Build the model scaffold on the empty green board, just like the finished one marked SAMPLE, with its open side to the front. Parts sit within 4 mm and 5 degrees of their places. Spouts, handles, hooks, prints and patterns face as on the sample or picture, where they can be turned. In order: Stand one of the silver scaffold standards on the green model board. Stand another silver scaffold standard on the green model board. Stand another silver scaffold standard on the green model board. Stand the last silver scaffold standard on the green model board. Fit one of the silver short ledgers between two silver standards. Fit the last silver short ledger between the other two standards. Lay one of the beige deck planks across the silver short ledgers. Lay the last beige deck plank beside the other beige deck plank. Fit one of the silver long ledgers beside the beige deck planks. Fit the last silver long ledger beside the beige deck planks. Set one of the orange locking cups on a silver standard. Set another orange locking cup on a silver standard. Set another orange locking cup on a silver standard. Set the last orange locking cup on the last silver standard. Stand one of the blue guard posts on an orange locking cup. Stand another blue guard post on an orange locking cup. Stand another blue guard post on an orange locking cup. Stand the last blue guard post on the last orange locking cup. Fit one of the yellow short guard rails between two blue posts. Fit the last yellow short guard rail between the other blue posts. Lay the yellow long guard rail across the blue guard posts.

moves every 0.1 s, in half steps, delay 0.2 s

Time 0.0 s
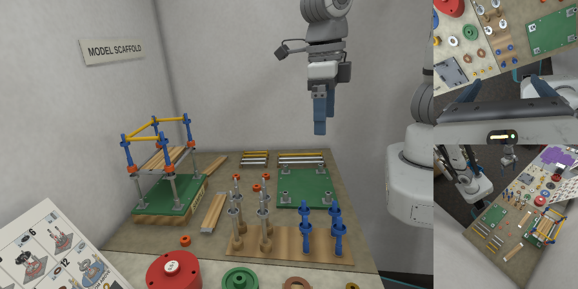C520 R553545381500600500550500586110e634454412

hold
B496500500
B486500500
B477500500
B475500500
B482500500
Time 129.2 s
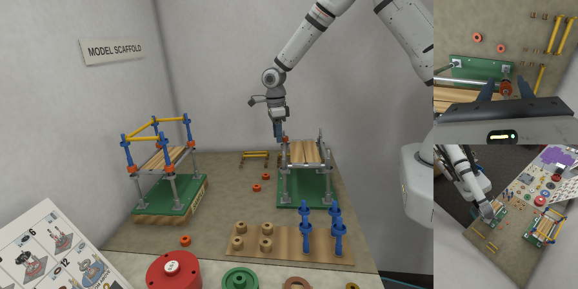C520 R548590482500600500502500600050e606470442

R456526499500460502500
R466536496500460500500
R474544494500460500500
R481550489500460502500
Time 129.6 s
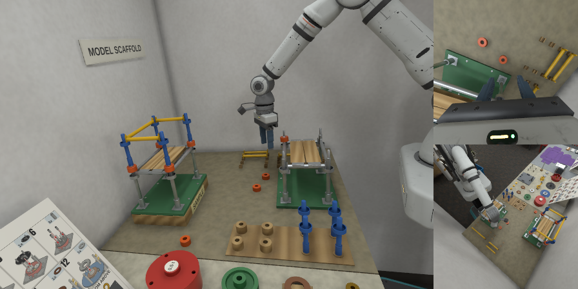C520 R538595483500600500472500596050e598476445

R489552489500460502500
R497556488500462500500
R499556490500464500500
R502548494500470500500
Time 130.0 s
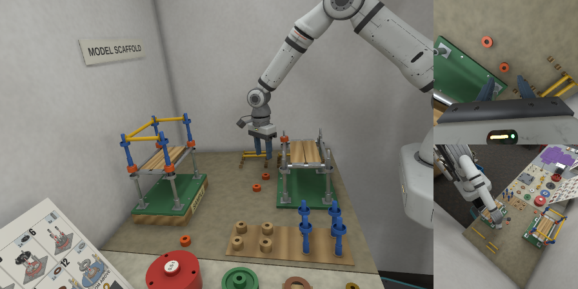C520 R534606481500600500446500584050e592482446

R502536496500476502500
R500520498500486502500
R500508500
hold
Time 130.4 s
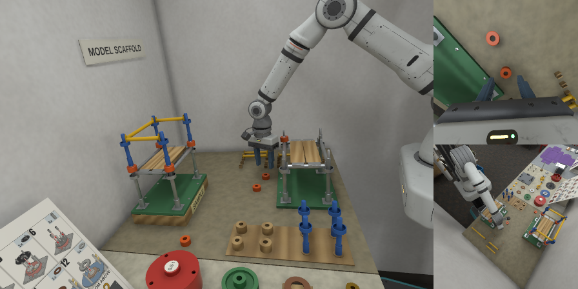C520 R534615480500600500430500571050e587487448

R500500500
hold
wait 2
R500512500
R500528500
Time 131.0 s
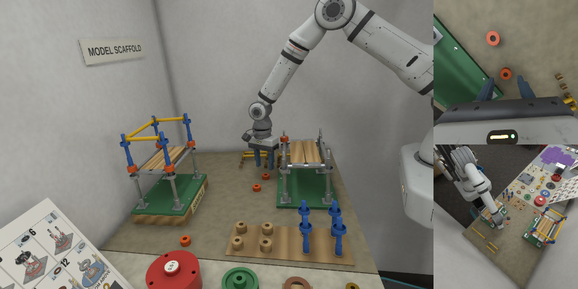C520 R534616480500600500429500571050e587487449

R500544500
R502548500
R500538500
R500524500
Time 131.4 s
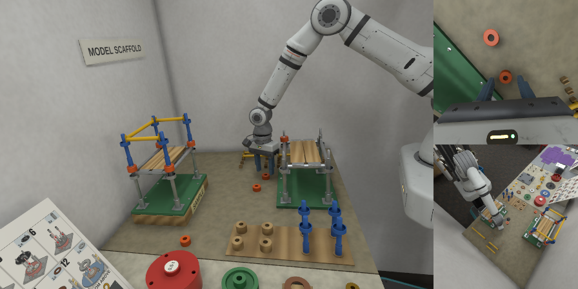C520 R534622480500600500429500571050e585491450

R500510500502498500500
hold
R502498500500500500500
R502498500500500500460
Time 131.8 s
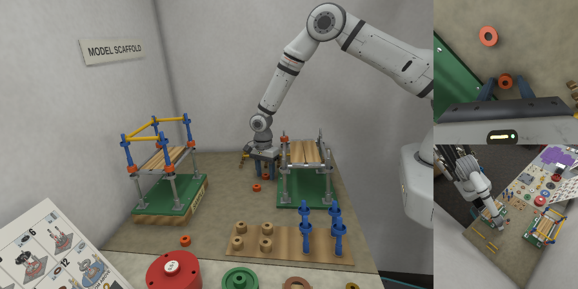C520 R534627480500600500429500570050e582494451

R500500500500500500460
R500500498500500500460
R500500500500500500460
R500498500500500500466
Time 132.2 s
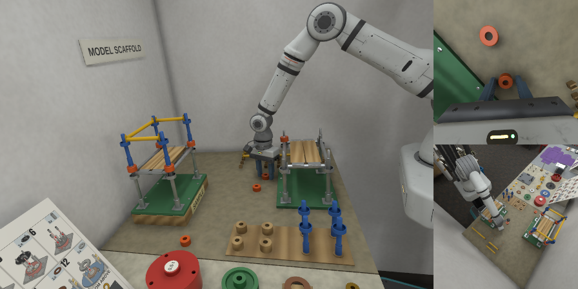C520 R534627480500600500429500570039e582494451

hold
R500498500
R500486500500502500500
R500468500500506500500
R500440498500516500500
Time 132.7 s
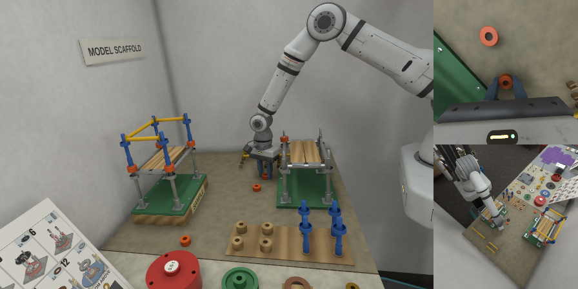C520 R534627480500600500429500570029e582494451

R500414496500524500500
R502398494500528500500
R509392491500532500500
R521392490500536500500
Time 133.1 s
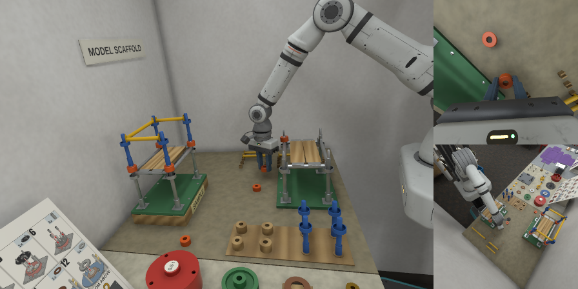C520 R534615479500600500436499577029e587487448

R535394491500538498500
R551402490498538498500
R563412490498538500500
R575422489500538500500
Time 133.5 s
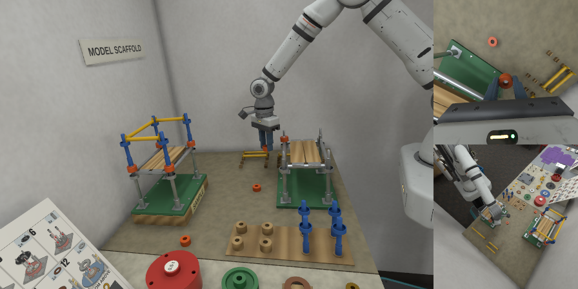C520 R538593478500600501458499591029e599474441

R586428490500538498500
R594440491500536498500
R600452493500536500500
R604468495500536500500
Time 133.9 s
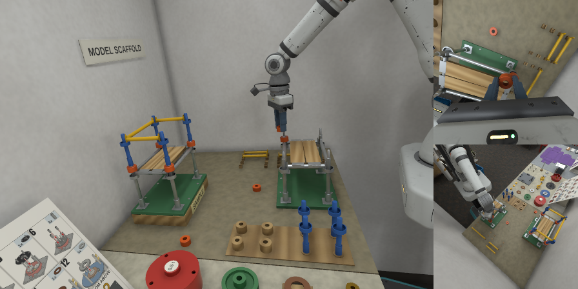C520 R553576475500600500484500599029e616463434

R604486495500534498500
R594512495500530498500
R576530497500524498500
R548536499500518500500
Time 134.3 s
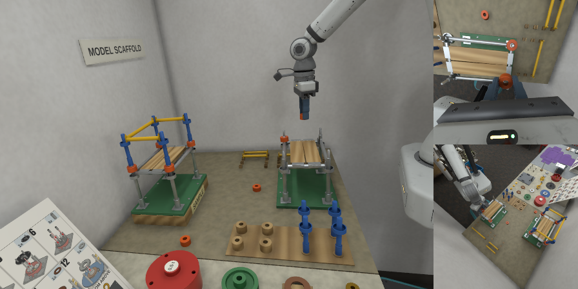C520 R575569474499600500510500599029e633456426

R524534500500512500500
R510522499
R504510500500502498500
hold
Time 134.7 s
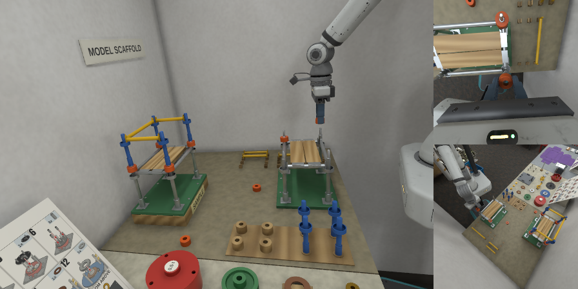C520 R586575473499600500524500597029e637456425

hold
hold
hold
hold
